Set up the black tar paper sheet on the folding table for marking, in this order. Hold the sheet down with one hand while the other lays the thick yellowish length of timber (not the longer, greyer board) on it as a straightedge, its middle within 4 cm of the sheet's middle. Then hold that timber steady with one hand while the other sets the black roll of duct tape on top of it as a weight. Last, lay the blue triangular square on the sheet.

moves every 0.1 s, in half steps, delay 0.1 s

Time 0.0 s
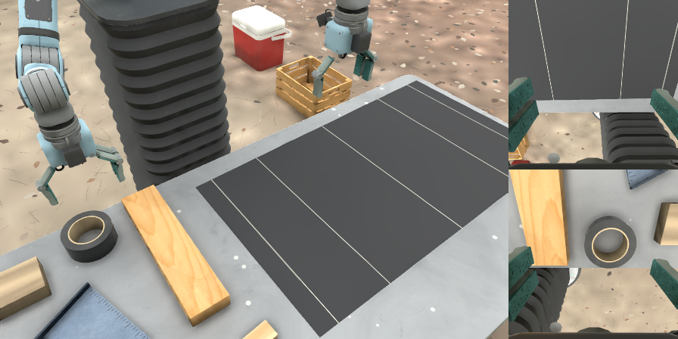C544 R412646388500600500417500444120e383605439 L544619439500600500417500444120e511574488

hold
R518500500496500496500
R545500500487500491500
R571500502478500486500
R587500502475500483500
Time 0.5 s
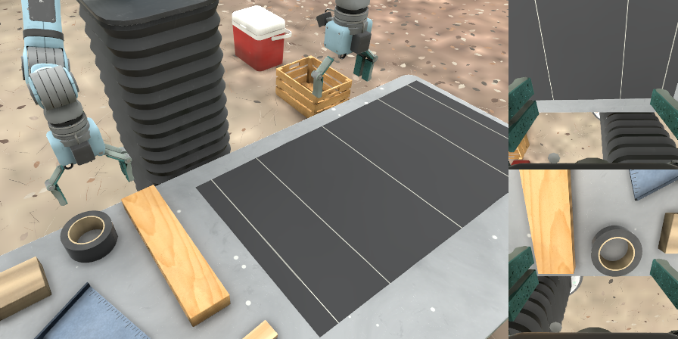C544 R418646388504600493417500444120e386607440 L544619439500600500417500444120e511574488

R592500502475500480500
R589500502475500480500
R577500501476500481500
R558498501481500485500
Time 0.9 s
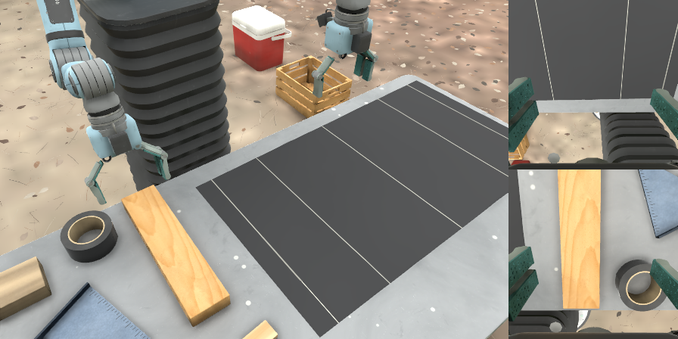C544 R438646388517595475417500444120e396611449 L544619439500600500417500444120e511574488

R537498501488498492500
R516500501496498496500
hold
hold
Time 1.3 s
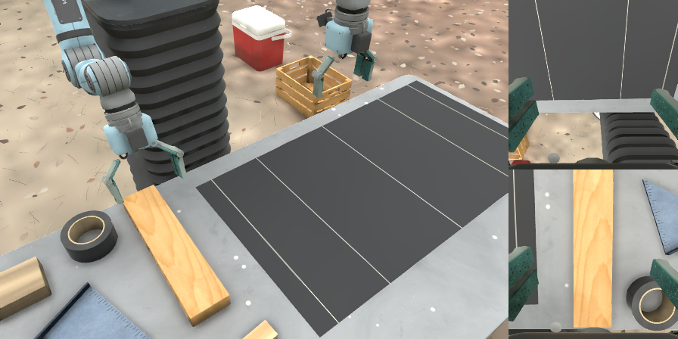C544 R445646388521592468417500444120e401613453 L544619439500600500417500444120e511574488

hold
R499510501e499510501 L500508500e500510500
R499524501e499526501 L500522500e500524500
R500538500e499540501 L499538501e500540500
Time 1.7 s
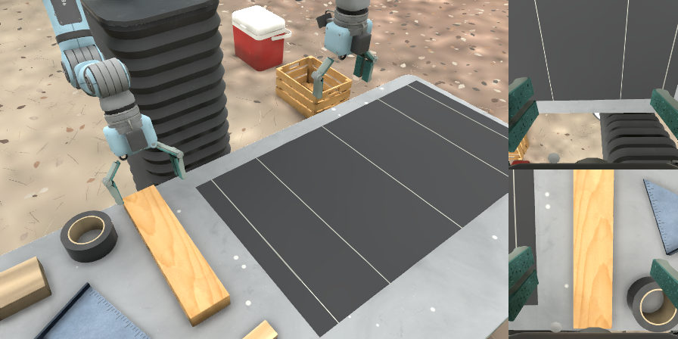C544 R444647388522592468417500444120e400613454 L544621439500600500417500444120e511574488

R501546499e499544501 L500548500e499546501
R500548500e500544503 L501550499e500544500
R500548500e497544503 L500548500e500544500
R500542500e499542501 L499540501e500544500
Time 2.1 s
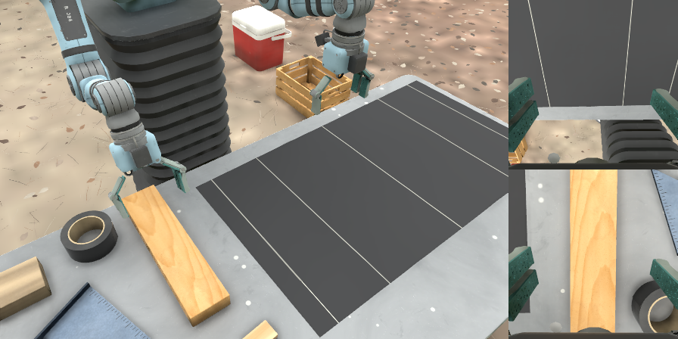C544 R444658388522592468417500444120e400622454 L544632439500600500417500444120e511584488

R500536500e500540500 L499536501e500540500
R500536500e500540500 L500538500e500540500
R500538500e500542500 L500540500e500540500
R500540500e499542501 L500540500e500542500
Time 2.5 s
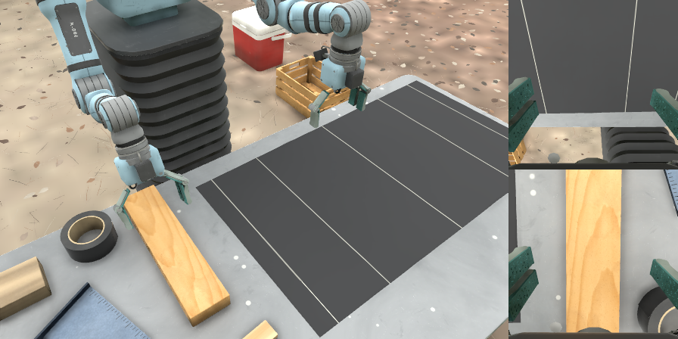C544 R444667388522592468417500444120e400632454 L544641439500600500417500444120e511593488

R500536500e500542500 L500536500e500540500
R500526500e501540499 L500526500e501536499
R500510500 L500510500
hold
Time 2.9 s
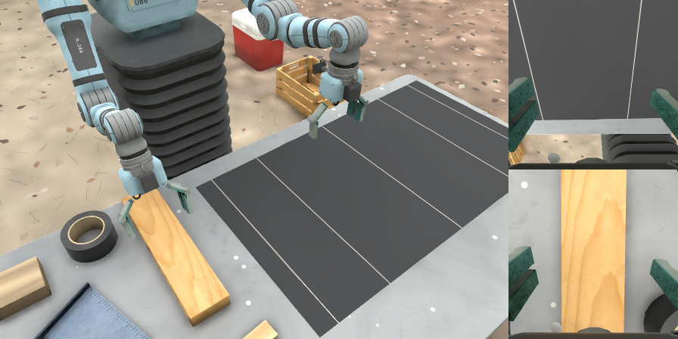C544 R444674388522592468417500444120e400641454 L544648439500600500417500444120e511602488

hold
hold
hold
R500522500
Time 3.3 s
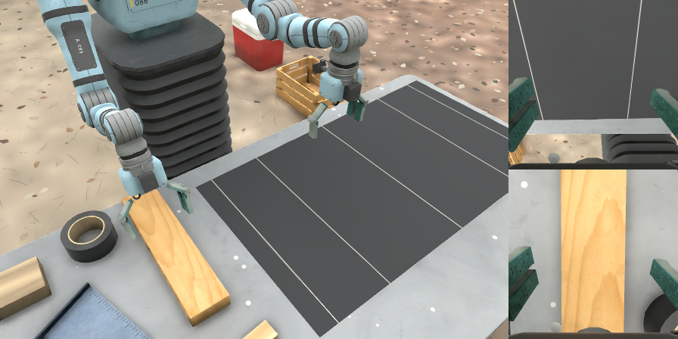C544 R444674388522592468417500444120e400641453 L544647439500600500417500444120e511602488

R499542501
R499548501499500499500
R499548501
R499544501
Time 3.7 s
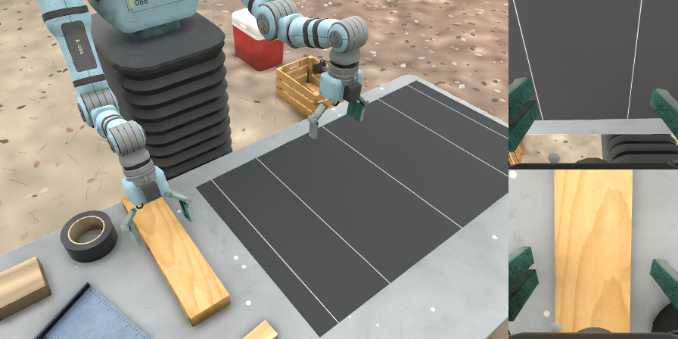C544 R444682388522592468417500444120e399642455 L544647439500600500417500444120e511602488

R501534501
R501520501
hold
hold
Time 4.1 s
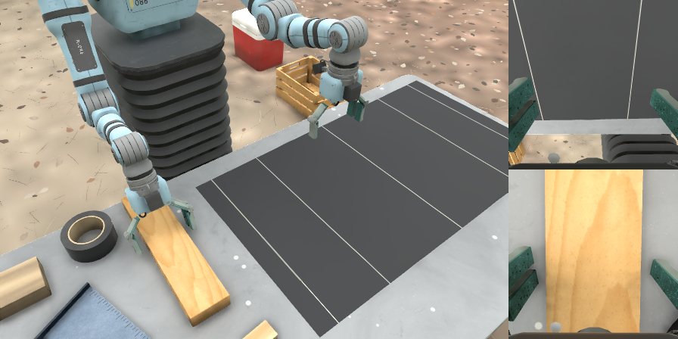C544 R444688388522592468417500444120e399643456 L544647439500600500417500444120e511602488

R499500501500500500460
R499500501500500500460
R500500500500500500460
R500500500500500500460
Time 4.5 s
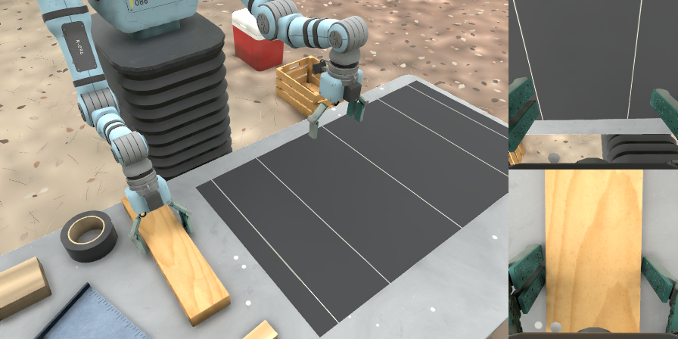C544 R444688388522592468417500444096e399643457 L544647439500600500417500444120e511602488

R500500500500500500460
R500500500500500500490
R500500500500500500490
R500500500500500500490
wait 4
R500468500 L491500498497510500500
R504436501500498500500 L483500492494522500500
R516424503497488500500 L475498489492528500500
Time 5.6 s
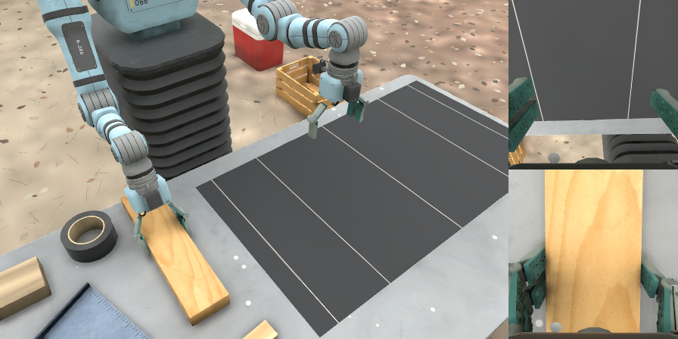C544 R444686388522592468417500444089e399643456 L544647439500600499416499447120e511603488

R528428511496476499500 L474496487490530499500
R535450515496470499500 L474498487490532499500
R539466516496466499500 L474498487490534499500
R541478518496464499500 L474498487492534500500
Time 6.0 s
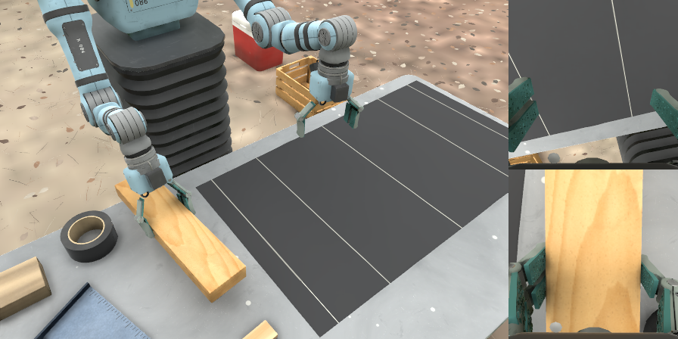C544 R449673390526592471428499431089e403641454 L538647435499600492405497468120e507608488

R541482518496466499500 L472498486492532500500
R541482518497466497500 L472498486489532501500
R539482519497466497500 L472496486489534501500
R536484519496466499500 L472496486492534500500
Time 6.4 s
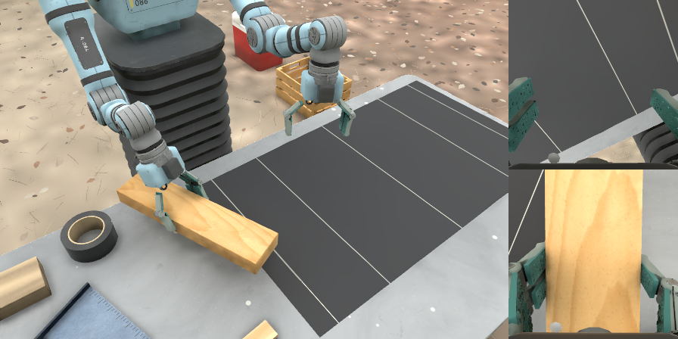C544 R459669394534592478450498413089e408638453 L532647432497599485400496493120e504612489

R538482518496466499500 L474498487492532500500
R539484519499468499500 L472498486489532501500
R538482518497468497500 L471496487489534501500
R538482518497466497500 L472496489490532499500
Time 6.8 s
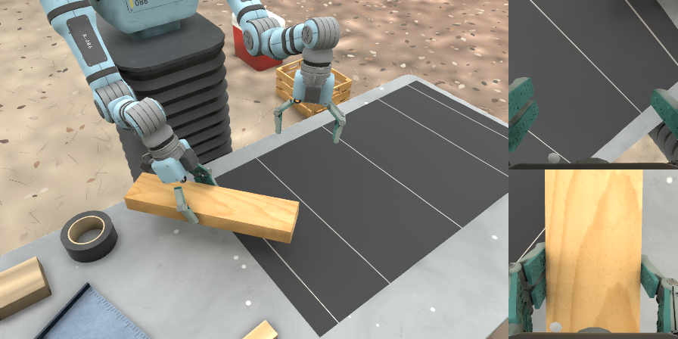C544 R467667398538592487476496403089e413635451 L526646429492598479402496520120e502613488

R536484519497466497500 L472496486490532499500
R536484519497468497500 L472496486492532500500
R538482518497468497500 L472496486490532502500
R538482518497466500500 L472498486489532501500
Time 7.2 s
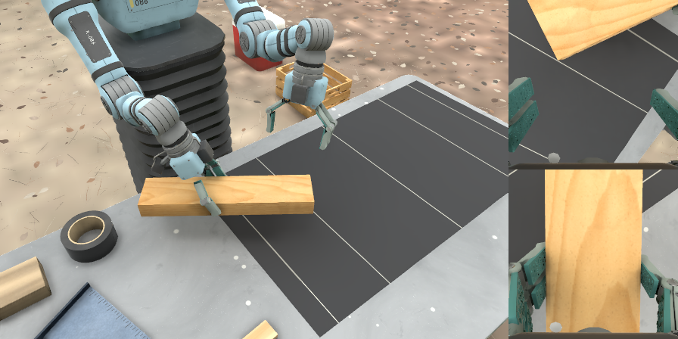C544 R476664401541591496503494400089e419631450 L520646426487596475410499544120e500614488

R538482518497466497500 L471498487490534499500
R538482518497468497500 L472496489490534499500
R536482519497468497500 L471496487490532502500
R535482518497468497500 L474496487492530500500
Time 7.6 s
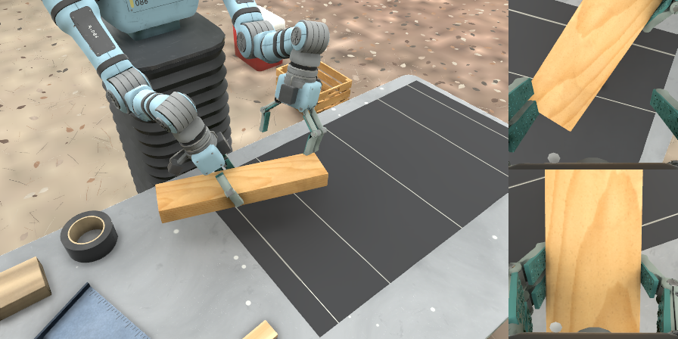C544 R485661405540592506531493405089e426624447 L514645423480594472425503566120e498614487

R532484515499470499500 L475496489490530499500
R526486513499476499500 L478496491492524500500
R519488509500484497500 L484498494494516500500
R510492507500492497500 L491498498497508500500
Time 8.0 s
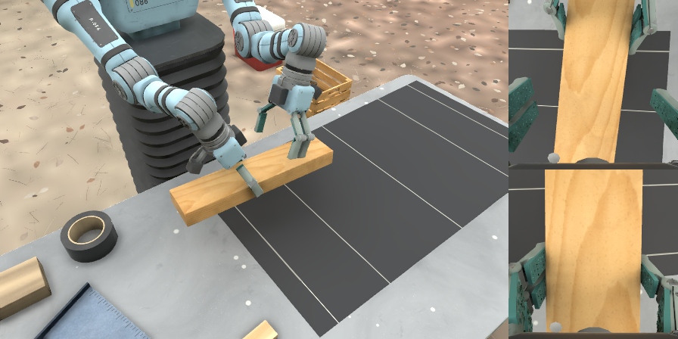C544 R492659408537592514553492415089e431616444 L508645420473592471441508580120e497613486

hold
hold
L499498501500500500500
R499494499501500499500
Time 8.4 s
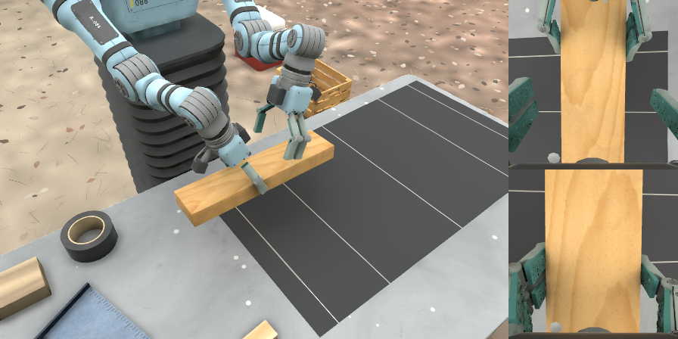C544 R494659409537592515556491417089e432615444 L507644420472592471444509582120e497613486

hold
R499496501
L497498503
hold
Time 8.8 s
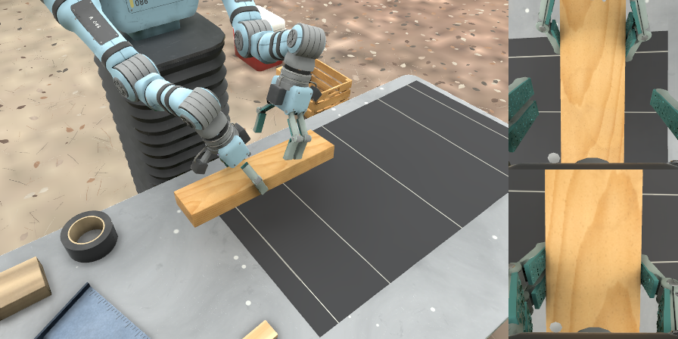C544 R494659409537592515556491417089e432615444 L507644419472592471444509582120e497613486

hold
hold
L494518495
L489538488
L486546485
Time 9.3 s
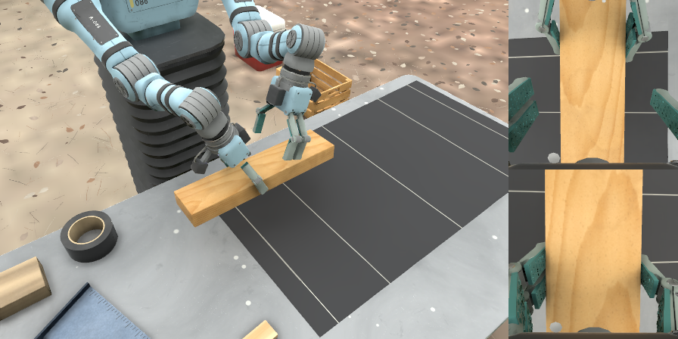C544 R494659409537592515556491417089e432615444 L507646419472592472444508582120e496613486

L486546485499502499500
L487542488
L490532491
L494518495
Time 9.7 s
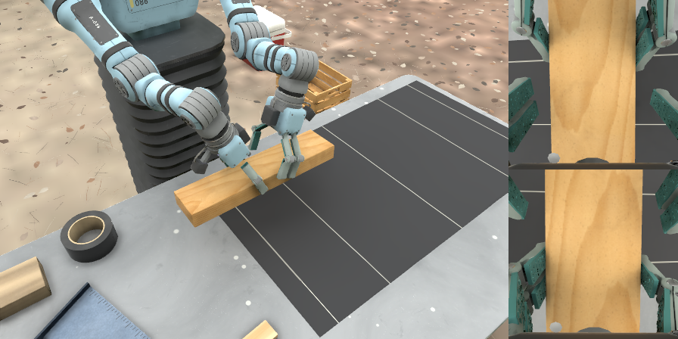C544 R494659409537592515556491417089e432615444 L504656416472592472445508583120e494614485

L499506499
hold
L499498501500500500460
L499498501500500500460
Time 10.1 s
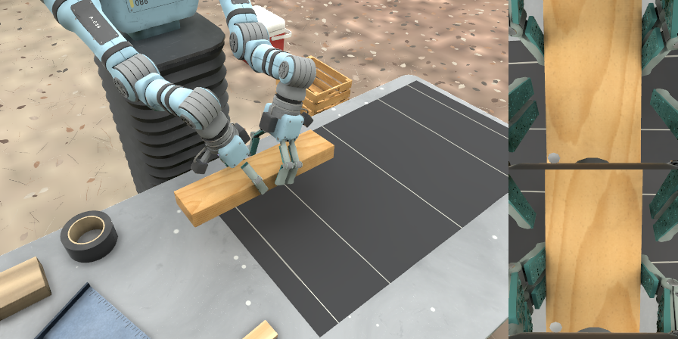C544 R494659409537592515556491417089e432615444 L503659415472592472445509583120e494614485

L499498501500500500460
L499498501500500500460
L499498501500500500460
L499500501500500500490
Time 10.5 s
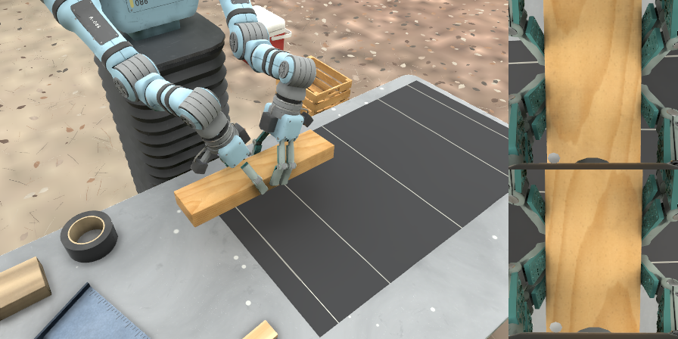C544 R494659409537592515556491417089e432615444 L503659415472592472445509583089e494614485

L499500501500500500490
L499498501500500500490
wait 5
R500498500500500500531
hold
R499500501 L500496500499500499500
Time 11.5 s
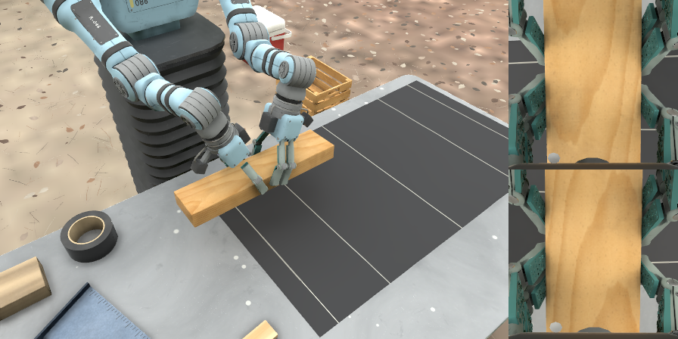C544 R494658409537592515556491417092e432615444 L503659415472592472445508583089e494614485

hold
hold
L499496501
R493482499
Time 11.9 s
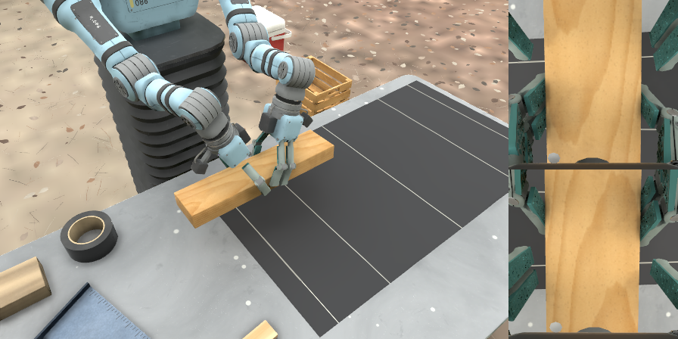C544 R494659409537592515556491417120e432615444 L503659415473592472445509583089e493614485

R481452494
R474438490 L504492504499494501500
R473440492 L515488508499482501500
R496450502503500500460 L523486513499472501500
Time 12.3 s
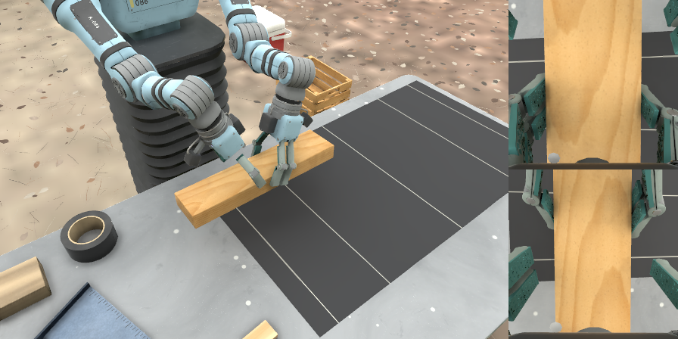C544 R490650407537592515555491417120e431614442 L504659415473592471443509582089e493615486

R529458515507498498460 L529484515499468501500
R554464530511498499460 L532484515499466501500
R569462537514498499460 L534482517500464503500
R564464533513500498460 L534480517500464503500
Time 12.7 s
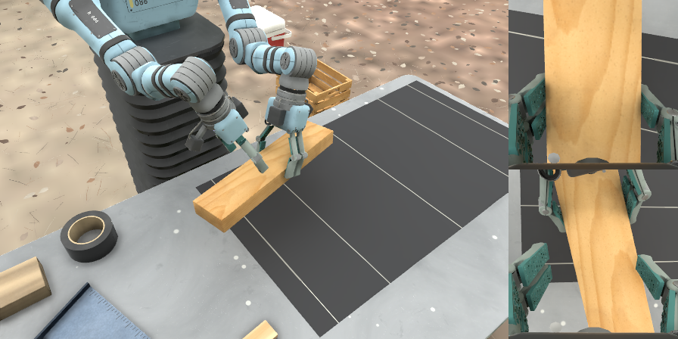C544 R495641410538591520556495417085e434607441 L509656418481591464424509565089e493620489

R545470524508500497460 L532482515499466501500
R525480514505500497460 L529484515499466501500
R509492505503502497464 L529484515499466501500
L529482513499466501500
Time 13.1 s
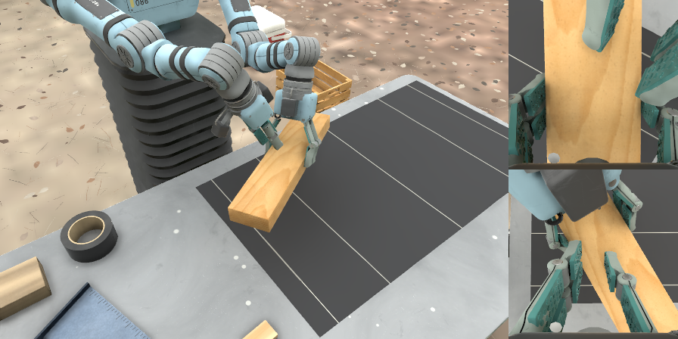C544 R506635415538589527557501418016e440594440 L517653421491591460409508540089e494623492

R500498500499500499500 L531482514499466501500
L531484517499466501500
L531484517499464501500
R499500501 L531482517499464501500
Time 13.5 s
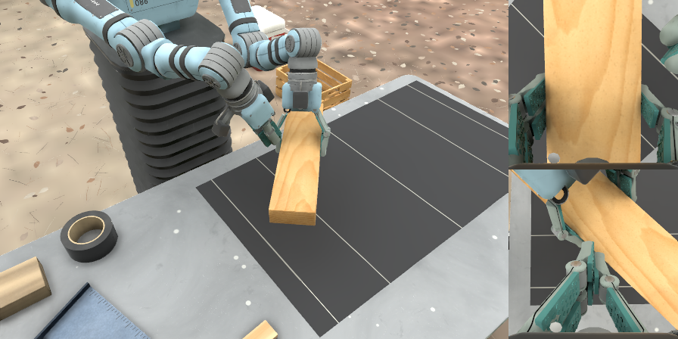C544 R506635415539588526556500417000e440594440 L524650424501591458401507513089e495625494

L532482515499466501500
L531482514499466501500
L531482517497464500500
L531484517497464500500
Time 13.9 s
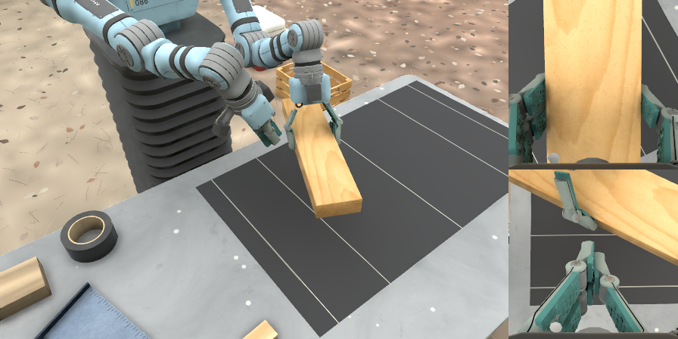C544 R506635415539588526556500417000e440594440 L531647427512591460401506484089e496624494

L531484517499466501500
L531482517499466501500
L529482515497466500500
L529482515497464500500
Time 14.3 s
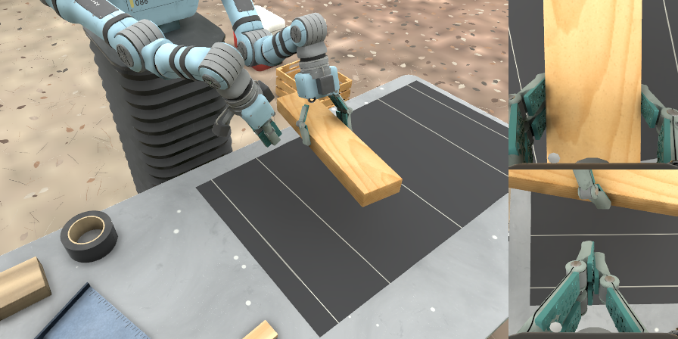C544 R506635415539588526556500417000e440594440 L539645430522591464410505456089e498623494

L531482517499464499500
L529482515499466499500
L528482517497466500500
L529482518499466501500
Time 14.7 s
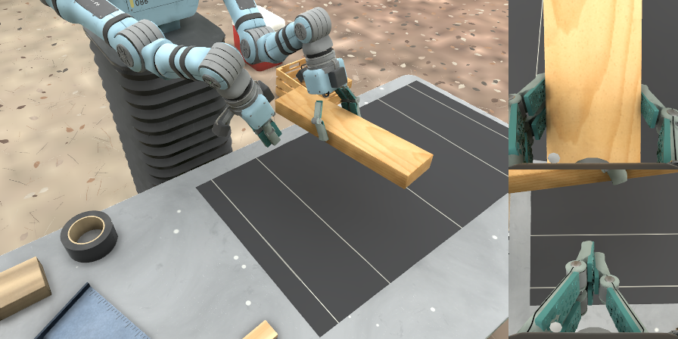C544 R506635415539588526556500417000e440594440 L546642433531591472426504432089e500621493

L531482517497466500500
L531482517497464500500
L529480515499466499500
L528480517499466499500
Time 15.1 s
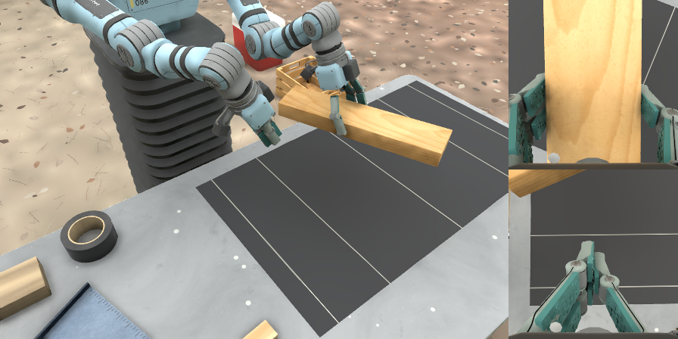C544 R506635415539588526556500417000e440594440 L553639437536591481449502414089e504617492

L528482517499466499500
L529482515499466499500
L529482515497466500500
L528480517497466500500
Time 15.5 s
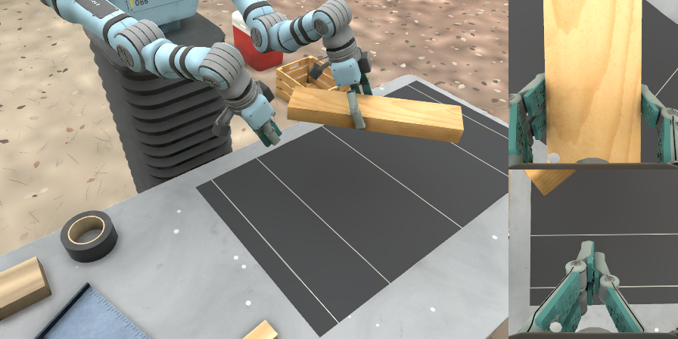C544 R506635415539588526556500417000e440594440 L560636440540591492475502403089e507611490

L528480517499466499500
L528482517499466499500
L528482514499468499500
L528480514499466499500
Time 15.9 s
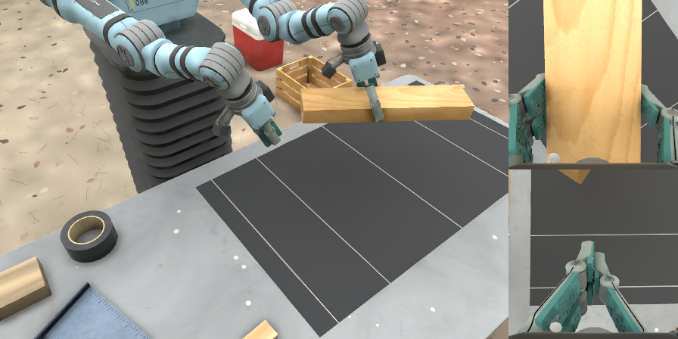C544 R506635415539588526556500417000e440594440 L567633444539592503504501400089e512602488

L528480514499466499500
L525482511499472499500
L517484508499482499500
L507488504499490499500
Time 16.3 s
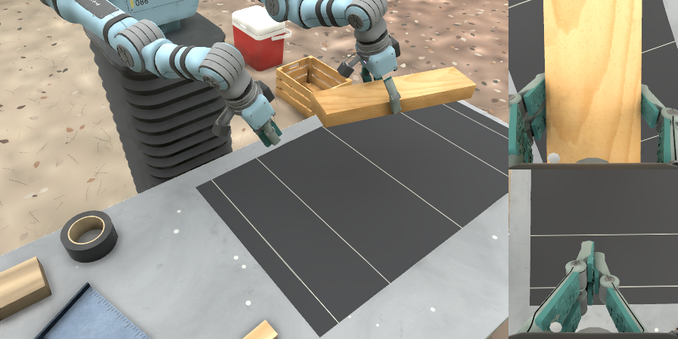C544 R507635415539588526556500417000e440594440 L573631447537592513530501405089e516588487

L501492501
hold
hold
hold
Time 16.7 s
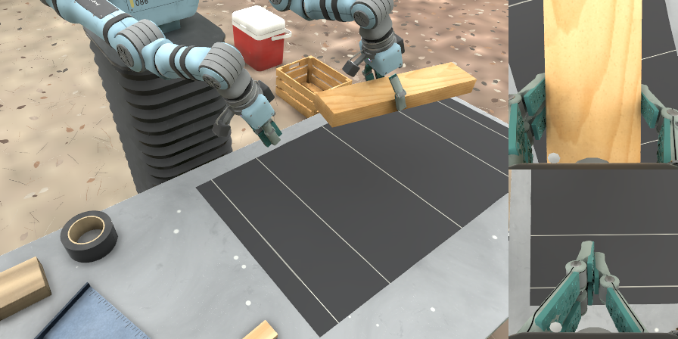C544 R506635415539588526556500417000e440594440 L575630447536592514535500406089e517584487

hold
hold
R496496502
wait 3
R499500501 L497496500
R499508501e500508500 L497504500e499510499
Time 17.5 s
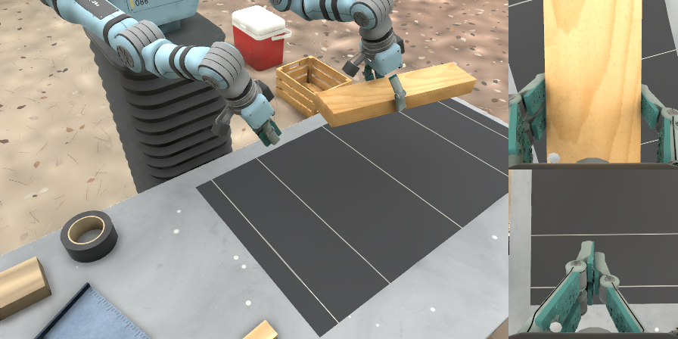C544 R506635415539588526556500417000e440595440 L575630447536592514534500406089e517584487

R499520501e500520500 L497516500e499520499
R497532500e500532500 L499528501e499530499
R499538499e500536500 L500534500e499536499
R500544500e500540500 L499540499500500497500e499542499
